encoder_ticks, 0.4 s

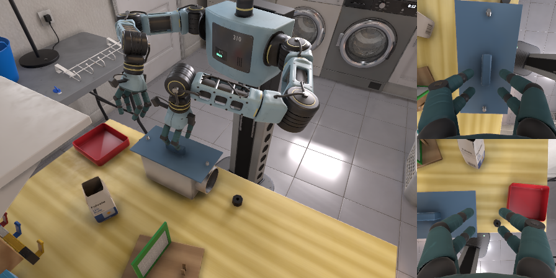R joints 93 29 -81 96 -103 88 -38, 539 -61 224, 33 8 -94, 24 -97 0, 41, tips 19 -29 131, 19 28 131, -19 29 131, -19 -29 131. L joints 84 39 -74 97 90 -95 75, 495 120 194, 3 -15 -99, -95 -30 2, 41, tips 19 29 131, 19 -28 131, -19 -29 131, -19 28 131. Torso joints 768. Base. Camera 840 606 756, -51 -51 -69, -71 71 -1
3102,2379,1131,3143,881,3052,1620,41,19,-29,131,19,28,131,-19,29,131,-19,-29,131,3009,2489,1210,3151,3075,967,2903,41,19,29,131,19,-28,131,-19,-29,131,-19,28,131,768,0,0,2048

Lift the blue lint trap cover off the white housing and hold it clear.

3100,2380,1132,3146,880,3048,1613,41,19,-29,131,19,28,131,-19,29,131,-19,-29,131,3007,2466,1210,3137,3067,980,2885,41,19,29,131,19,-28,131,-19,-29,131,-19,29,131,768,0,0,2048
